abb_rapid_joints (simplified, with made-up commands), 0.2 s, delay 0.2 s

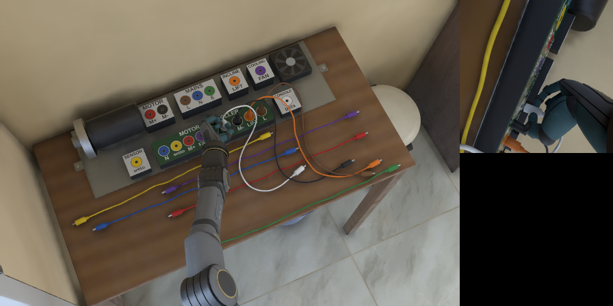R joints -17 64 -38 75 27 -16 -60, 711 -163 54, 38 -81 -44, 91 41 1, 2, tips 15 28 90, 18 48 91, 6 38 52. Torso joints 493. Base. Camera 153 65 1424, 32 -14 -94, -41 -91 -1
MoveAbsJ [-17.0,64.0,-37.8,75.3,27.4,-15.5,-59.9], v10, fine, tool0;
g_MoveTo 2.2;
Set_thumb [14.9,28.3,89.7];
Set_index [17.7,48.1,91.4];
Set_middle [5.6,38.2,52.3];
Set_torso [492.8];
Set_base [0.0,0.0,0.0];

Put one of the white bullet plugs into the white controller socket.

MoveAbsJ [-15.8,63.9,-36.1,76.1,26.2,-18.4,-58.6], v40, fine, tool0;
g_MoveTo 0.0;
Set_thumb [20.4,55.6,69.9];
Set_index [21.6,23.2,68.7];
Set_middle [5.6,37.2,53.3];
Set_base [0.1,-0.1,0.0];
